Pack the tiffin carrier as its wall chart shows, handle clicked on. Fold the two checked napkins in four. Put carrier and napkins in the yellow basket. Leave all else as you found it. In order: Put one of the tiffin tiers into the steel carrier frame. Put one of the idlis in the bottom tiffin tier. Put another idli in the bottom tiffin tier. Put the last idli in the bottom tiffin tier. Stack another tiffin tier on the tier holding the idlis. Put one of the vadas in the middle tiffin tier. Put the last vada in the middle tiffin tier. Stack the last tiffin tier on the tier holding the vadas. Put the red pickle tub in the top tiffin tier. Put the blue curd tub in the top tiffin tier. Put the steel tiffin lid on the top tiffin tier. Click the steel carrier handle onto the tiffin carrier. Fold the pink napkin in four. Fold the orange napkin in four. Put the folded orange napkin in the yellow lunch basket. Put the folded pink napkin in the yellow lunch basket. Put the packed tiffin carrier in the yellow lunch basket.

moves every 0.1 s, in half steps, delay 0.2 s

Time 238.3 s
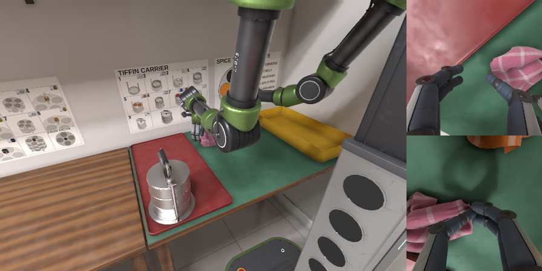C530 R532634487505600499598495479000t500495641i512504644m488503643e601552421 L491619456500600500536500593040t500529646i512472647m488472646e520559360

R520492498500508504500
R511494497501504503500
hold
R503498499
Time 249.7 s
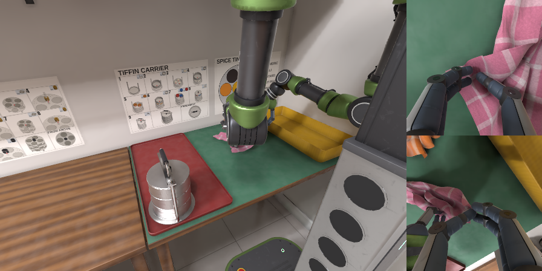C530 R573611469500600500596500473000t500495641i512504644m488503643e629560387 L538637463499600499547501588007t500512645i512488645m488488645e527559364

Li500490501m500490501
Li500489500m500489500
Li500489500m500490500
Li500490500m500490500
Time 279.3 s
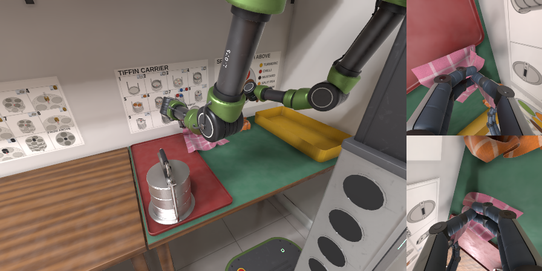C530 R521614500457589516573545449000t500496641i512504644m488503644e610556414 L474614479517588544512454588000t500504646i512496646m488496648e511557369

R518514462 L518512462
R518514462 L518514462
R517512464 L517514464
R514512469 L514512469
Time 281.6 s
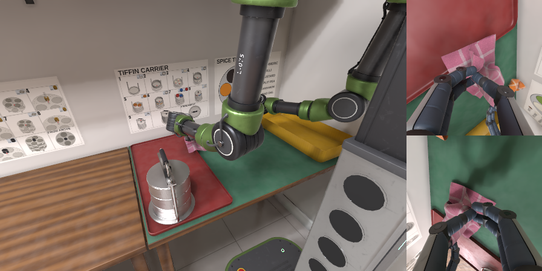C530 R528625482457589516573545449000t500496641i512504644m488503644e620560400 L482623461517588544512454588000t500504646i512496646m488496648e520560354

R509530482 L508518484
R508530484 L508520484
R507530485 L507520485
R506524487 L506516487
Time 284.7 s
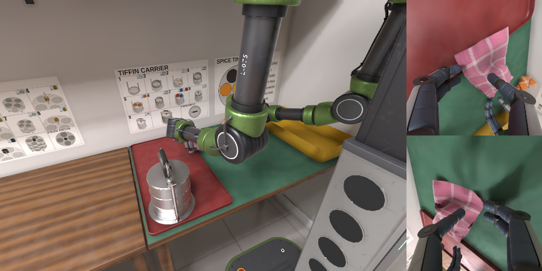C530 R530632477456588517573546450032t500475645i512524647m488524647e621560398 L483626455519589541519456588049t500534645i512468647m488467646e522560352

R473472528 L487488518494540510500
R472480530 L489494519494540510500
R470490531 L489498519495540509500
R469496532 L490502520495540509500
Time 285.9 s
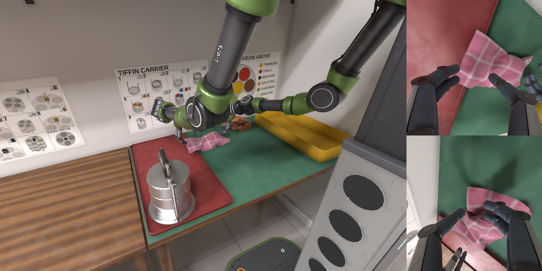C530 R515628492456588517573546450032t500475645i512524647m488524647e607555414 L477625465522596517576472559052t500535645i512466647m488466646e501551379

R482518517 L492500516498532508500
R492516509 L495500511499524506500
R499510502 L500498504498514503500
R503504499
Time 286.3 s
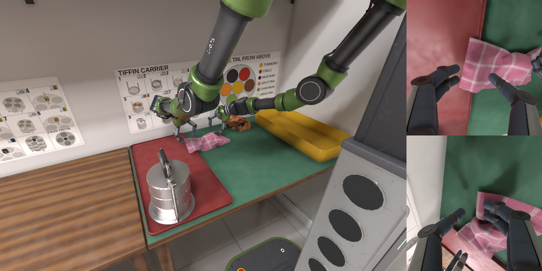C530 R510631497456588517573546450032t500475645i512524647m488524647e600551421 L474626468520597510588477541052t500535645i512466647m488466646e495544389

hold
hold
hold
hold
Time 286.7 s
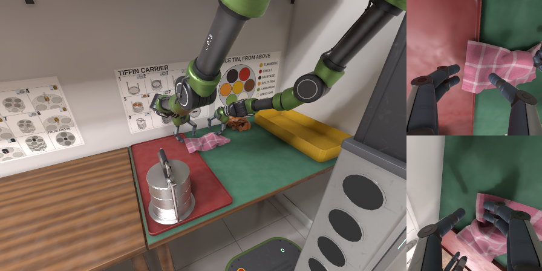C530 R510633498456588517573546450032t500475645i512524647m488524647e599550423 L474626469520598508591479536052t500535645i512466647m488466646e494542393

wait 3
R504496498
hold
hold
R501496498
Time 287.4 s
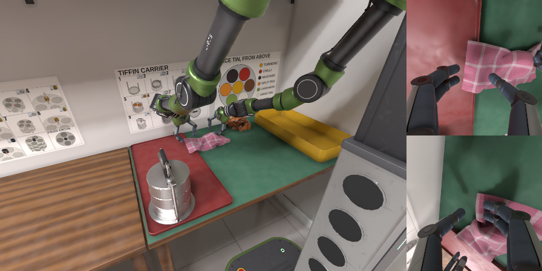C530 R510633498456588517573546450032t500475645i512524647m488524647e599550423 L474626469520598508591479536052t500535645i512466647m488466646e494542393

hold
L501498498
L503504499499502506500
L503510499496502514500
R503498499 L504518500492504521500
R503500499 L505522499491504527500
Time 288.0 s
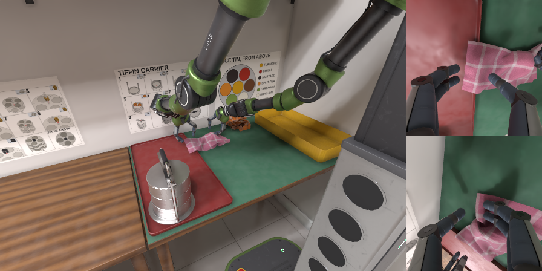C530 R510633498456588517573546450032t500475645i512524647m488524647e599551423 L474626469518598507591480536052t500535645i512466647m488466646e494542393

R504502498 L507526500489504529500
L507526500491504527500
R502502497 L504528500493502519500
R501502498 L503526499
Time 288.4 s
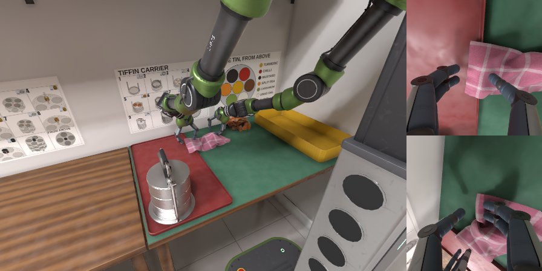C530 R510633498456588517573546450032t500475645i512524647m488524647e598550423 L474631469504600502594496534052t500535645i512466647m488466646e497543393

R501502498 L501522498
L501516498
hold
hold
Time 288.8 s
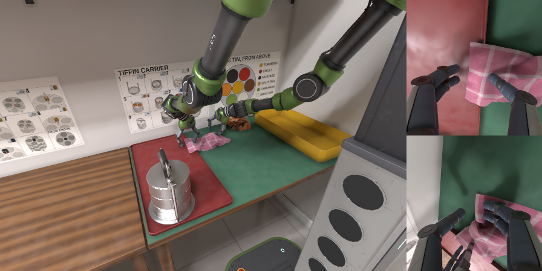C530 R510634498456588517573546450032t500475645i512524647m488524647e598550423 L474635469498600499594502534052t500535645i512466647m488466646e498542395

R504498498
hold
hold
hold
hold
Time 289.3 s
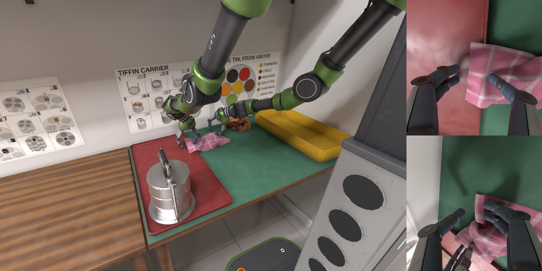C530 R510634498456588517573546450032t500475645i512524646m488524647e598550423 L474636469498600499594502534052t500535645i512466647m488466646e498541396

hold
hold
L504496498
hold
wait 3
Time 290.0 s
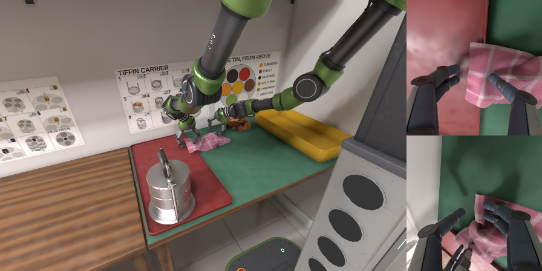C530 R510634498456588517573546450032t500475645i512524646m488524647e598550423 L474636469498600499594502534052t500535645i512466647m488466646e498541396

L499500497499500502500
L498500496499500506500
L498502496498500508500
L498502496498500508500
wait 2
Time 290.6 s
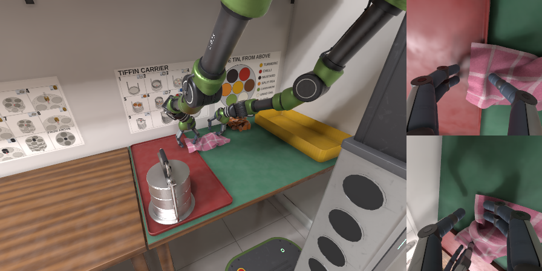C530 R510634498456588517573546450032t500475645i512524646m488524647e598550423 L474636469495600498594505534052t500535645i512466647m488466646e498542396

hold
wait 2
Li500509500m500510500
Li500508501m500508501
Li500515497m500514497
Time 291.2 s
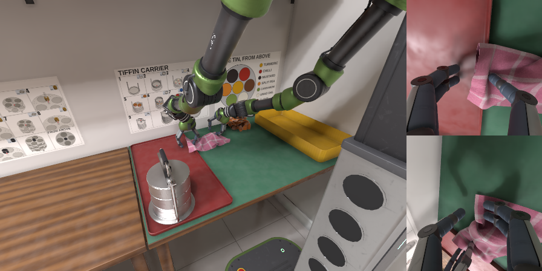C530 R510634498456588517573546450032t500475645i512524646m488524647e598550423 L474636469493600498594507534052t500535645i512466647m488466646e499542396

Li500515496m500515496
Li500514496m500514496
Li500512496m500512497
Li500511497m500511497
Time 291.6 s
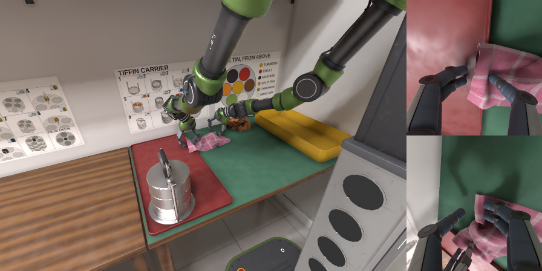C530 R510634498456588517573546450032t500475645i512524646m488524647e598550423 L474636469494600498594507534036t500535645i512482644m488482644e499542396

Li500510497m500510497
Li500510497m500510497
Li500510497m500510497
Lm500508497
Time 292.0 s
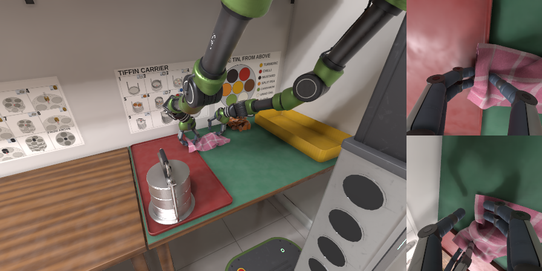C530 R510634498456588517573546450032t500475645i512524646m488524647e598550423 L474636469494600498594507534024t500535645i512495640m488495640e499542396

hold
hold
hold
hold
hold
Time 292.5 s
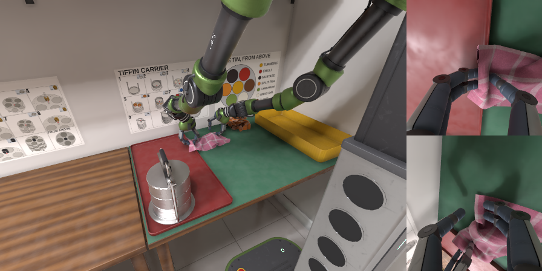C530 R510634498456588517573546450032t500475645i512524646m488524647e598550423 L474636469494600498594507534015t500535645i512503638m488504637e499542396

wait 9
L502494497503500495500
L504492498504500490500
L504490500505500484500
L504488500505500484500
L504488500506500483500
L504488500507500485500
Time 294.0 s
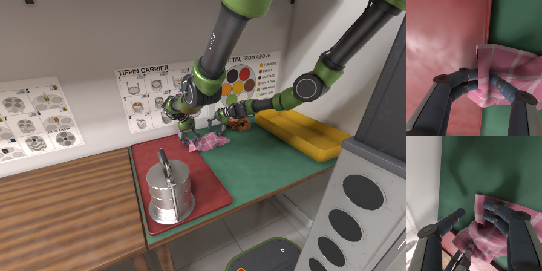C530 R510634498456588517573546450032t500475645i512524646m488524647e598550423 L474636469498600499594502534015t500535645i512503638m488504637e498541396

L505492499505500489500
hold
hold
hold
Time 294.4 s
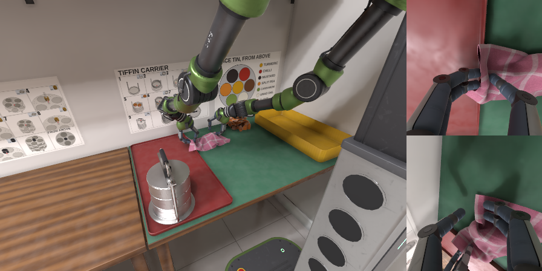C530 R510634498456588517573546450032t500475645i512524646m488524647e598550423 L474634469507600502594493534015t500535645i512503638m488504637e495540397

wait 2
Lt500497500
Lt500490502
Lt500485499
Lt500484498
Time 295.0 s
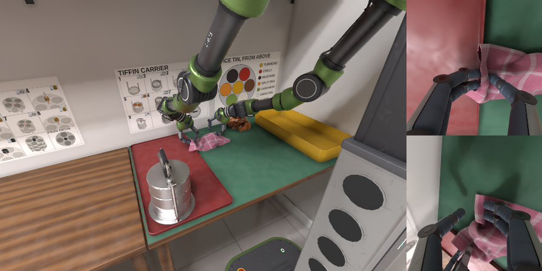C530 R510634498456588517573546450032t500475645i512524646m488524647e598550423 L475634469508600503594492534014t500534645i512503638m488504637e495539397

Lt500483496
Lt500485497
Lt500486497
Lt500486496
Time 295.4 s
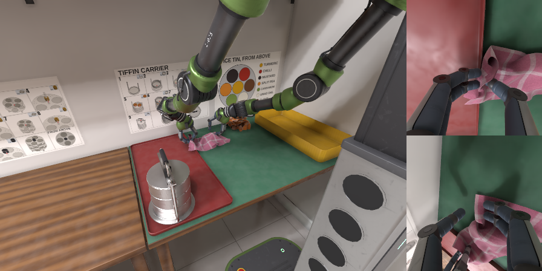C530 R510634498456588517573546450032t500475645i512524646m488524647e598550423 L475634470508600503594492534000t500518644i512503638m488503638e495539397

Lt500485495i500502499
Lt500484495
hold
Lt500484494
Lt500483493
hold
Lt500483493
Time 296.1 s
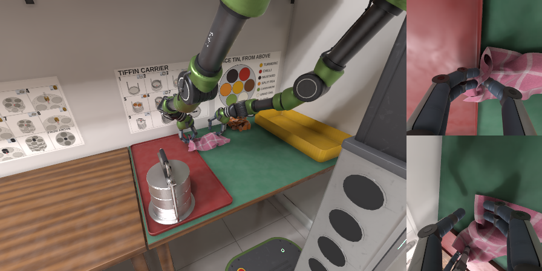C530 R510634498456588517573546450032t500475645i512524646m488524647e598550423 L475634470508600503594491534000t500512645i512500640m488500639e495539397

hold
hold
Lt500483493
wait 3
L497500493
L499496495
L499494495
L500492496
L504490498
L505488499
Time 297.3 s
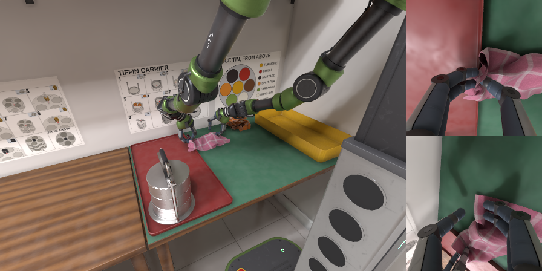C530 R510634498456588517573546450032t500475645i512524646m488524647e598550423 L475633470508600503594491534000t500510645i512499640m488499639e495540396

hold
L504494498
hold
hold
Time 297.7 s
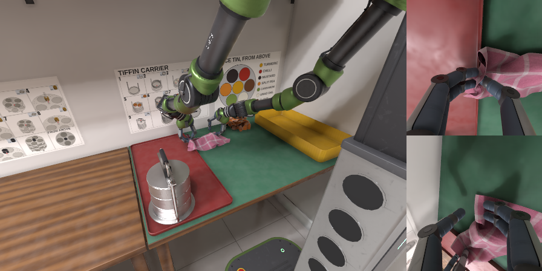C530 R510634498456588517573546450032t500475645i512524646m488524647e598550423 L475632470508600503594492534000t500510645i512499640m488498639e496541395

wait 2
Lt500494498i500493505m500492506
Lt500486493i500498502m500498503
Lt500480489i500504500m500504500
Li500509497m500509497
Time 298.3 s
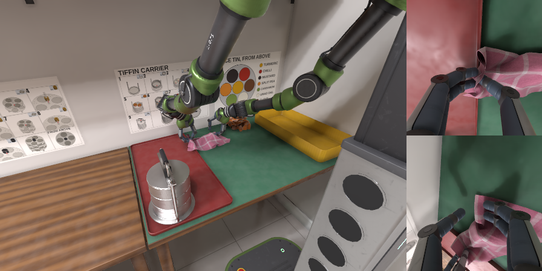C530 R510634498456588517573546450032t500475645i512524646m488524647e598550423 L475632470508600503594492534000t500509645i512497642m488495642e496541395

hold
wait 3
R501500498
hold
R503500499 L499496497
